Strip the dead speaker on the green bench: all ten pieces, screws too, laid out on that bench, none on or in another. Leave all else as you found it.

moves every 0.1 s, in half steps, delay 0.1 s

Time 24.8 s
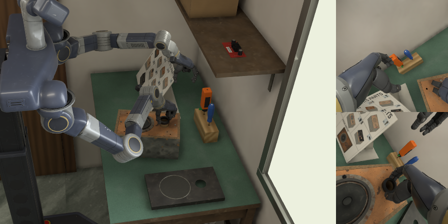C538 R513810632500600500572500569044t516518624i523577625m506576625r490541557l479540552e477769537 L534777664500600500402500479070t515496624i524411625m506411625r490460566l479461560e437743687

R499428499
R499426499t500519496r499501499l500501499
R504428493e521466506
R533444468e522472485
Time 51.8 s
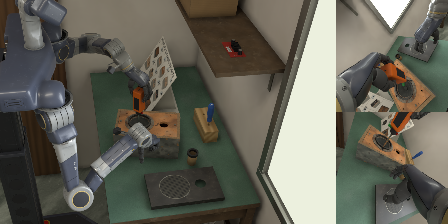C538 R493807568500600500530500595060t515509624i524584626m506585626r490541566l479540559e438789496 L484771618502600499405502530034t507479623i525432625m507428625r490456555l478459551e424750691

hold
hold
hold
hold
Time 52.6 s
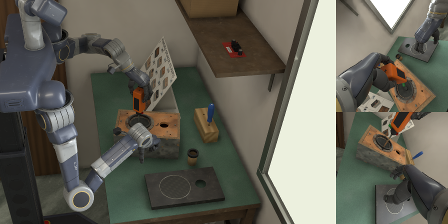C538 R493807568500600500530500595060t515509624i524584626m506585625r490541566l479540559e438789496 L484771618502600499405502530034t507479623i525432625m507428625r490456555l478459551e424750691

hold
hold
hold
hold
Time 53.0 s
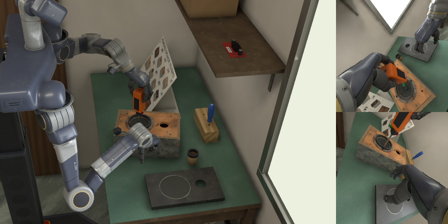C538 R493807568500600500530500595060t515509624i524584626m506585626r490541566l479540559e438789496 L484771618502600499405502530034t507479623i525432625m507428625r490456555l478459551e424750691

hold
hold
hold
hold
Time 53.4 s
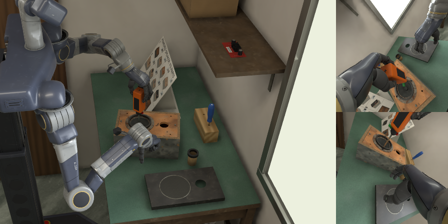C538 R493807568500600500530500595060t515509624i524584626m506585626r490541566l479540559e438789496 L484771618502600499405502530034t507479623i525432625m507428625r490456555l478459551e424750691

hold
hold
hold
hold
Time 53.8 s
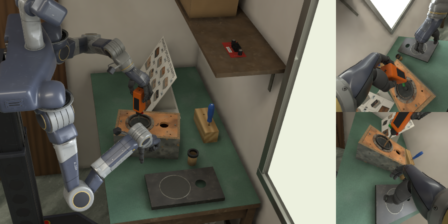C538 R493807568500600500530500595060t515509624i524584626m506585626r490541566l479540559e438789496 L484771618502600499405502530034t507479623i525432625m507428625r490456555l478459551e424750691

hold
L497514503
L497498503e502492504
L499488501
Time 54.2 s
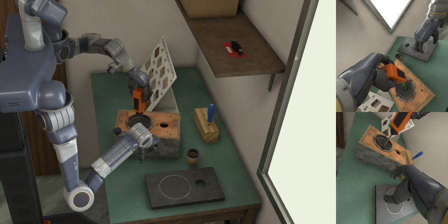C538 R494807568500600500530500595060t515509624i524584626m506585625r490541566l479540559e438789496 L484771618501600500405501530034t507479623i525432625m507428625r490457555l478459551e424750691

L497478500
L494478497
hold
hold
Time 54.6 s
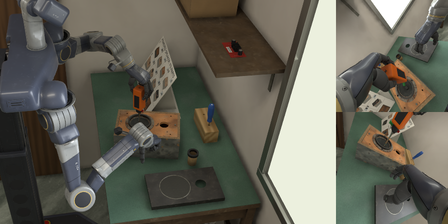C538 R494807568500600500530500595060t515509624i524584626m506585626r490541566l479540559e439790496 L484768618501600499405501530034t507479623i525432625m507428625r490457556l478459551e425747691

hold
hold
hold
L499502499499500501500
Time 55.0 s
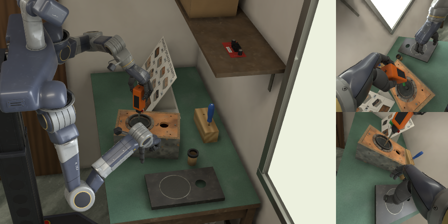C538 R494807568500600500530500595060t515509624i524584626m506585626r490541566l479540559e438790496 L484768618501600499405501530034t507479623i525432625m507428625r490457556l478459551e425747691

L497504500496500502500
L497502500
hold
hold
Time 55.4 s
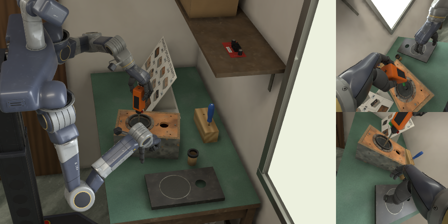C538 R494807568500600500530500595060t515509624i524584626m506585626r490541566l479540559e438790496 L484769618500600497405501530034t507479623i525432625m507428625r490457556l478459551e424749691

L500500497
L498504496
L498508496
L498508496
L497506497
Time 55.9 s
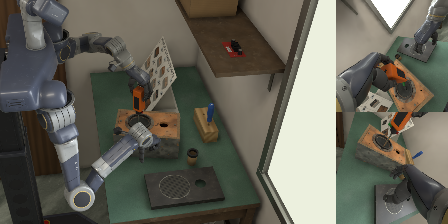C538 R494807568500600500530500595060t515509624i524584626m506585625r490541566l479540559e438790496 L484770618500600497405501530034t507479623i525432625m507428625r490457556l478459551e424749691

L499504499
hold
hold
hold
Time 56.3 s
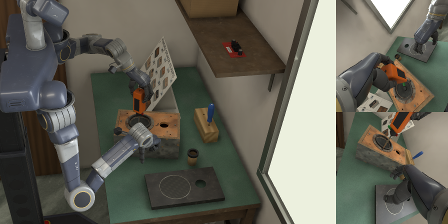C538 R494807568500600500530500595060t515509624i524584626m506585625r490541566l479540559e438790496 L484772618500600497405501530034t507479623i525432625m507428625r490457556l478459551e424750691

L496500499
L496502499
L496508499
L496512499
L496512499
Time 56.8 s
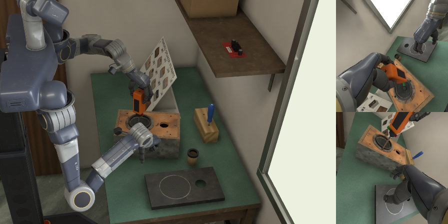C538 R494807568500600500530500595060t515509624i524584626m506585626r490541566l479540559e438790496 L484773618500600497405501530034t507479623i525432625m507428625r490457556l478459551e423751691

L497516500
hold
hold
hold
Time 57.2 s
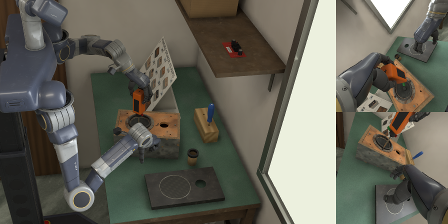C538 R493807568500600500530500595060t515509624i524584626m506585626r490541566l479540559e438790496 L484773617501600497405502530034t507479623i525432625m507428625r490457555l478459551e423752691

hold
hold
hold
hold
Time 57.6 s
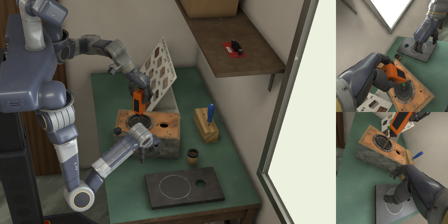C538 R494807568500600500530500595060t515509624i524584626m506585625r490541566l479540559e438790496 L484773617501600497405502530034t507479623i525432625m507428625r490457555l478459551e423752691

hold
hold
hold
hold
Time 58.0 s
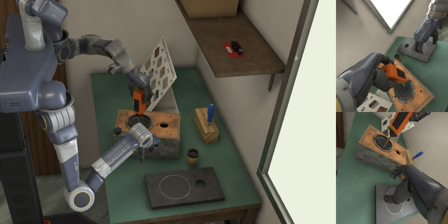C538 R494807568500600500530500595060t515509624i524584626m506585625r490541566l479540559e438790496 L484773617501600497405502530034t507479623i525432625m507428625r490457555l478459551e423752691

hold
hold
hold
hold
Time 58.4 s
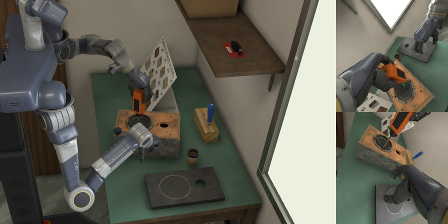C538 R494807568500600500530500595060t515509624i524584626m506585626r490541566l479540559e439790496 L484773617501600497405502530034t507479623i525432625m507428625r490457555l478459551e423752691

hold
hold
hold
hold
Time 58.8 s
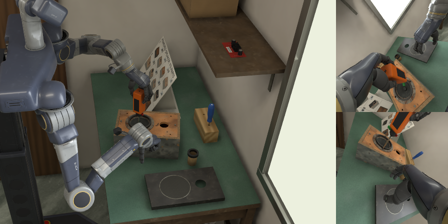C538 R494807568500600500530500595060t515509624i524584626m506585626r490541566l479540559e439790496 L484772617501600497405502530034t507479623i525432625m507428625r490456555l478459551e423751691

L497520500
hold
hold
hold
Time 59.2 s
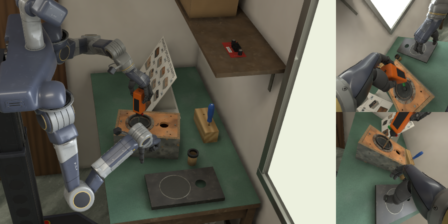C538 R494807568500600500530500595060t515509624i524584626m506585626r490541566l479540559e439790496 L484772617501600497405502530034t507479623i525432625m507428625r490456555l478459551e423751691

hold
hold
hold
hold
